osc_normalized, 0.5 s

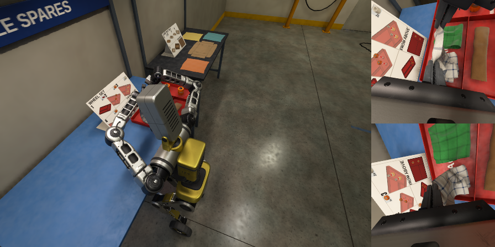R 416 -403 220, 47 -4 -88, -88 -2 -47, 2. L 414 -294 209, 34 -61 -72, -91 -3 -41, 3. Base. Camera -219 475 1005, 25 -63 -74, -93 -37 0

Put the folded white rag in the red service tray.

[0.161, -0.001, -0.147, 0.017, 0.007, 0.004, 0.94, 0.167, 0.002, -0.141, 0.009, -0.016, 0.002, 0.93, 0.000, 0.000, 0.000]
